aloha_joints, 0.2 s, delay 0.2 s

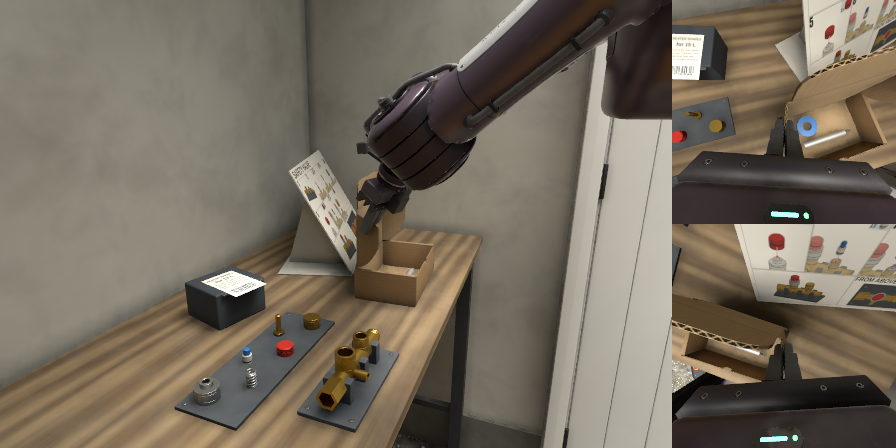R joints 69 56 -85 77 -62 -5 76, 567 -342 1009, 21 12 -97, 52 -85 0, 2. L joints 49 2 -71 73 -49 -62 105, 533 -129 1008, 49 -13 -86, -26 -97 0, 2. Torso joints 924. Base. Camera 142 680 1276, 48 -83 -28, -87 -49 -2
[0.851, 0.027, -1.231, 1.282, -0.855, -1.080, 1.828, 0.02, 1.208, 0.977, -1.482, 1.339, -1.074, -0.094, 1.324, 0.02, 0.924, 0.000, 0.000, 0.000]

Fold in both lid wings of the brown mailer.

[0.797, -0.010, -1.176, 1.265, -0.850, -1.227, 1.930, 0.00, 1.190, 0.945, -1.460, 1.364, -1.083, -0.157, 1.482, 0.00, 0.924, 0.000, 0.000, 0.000]
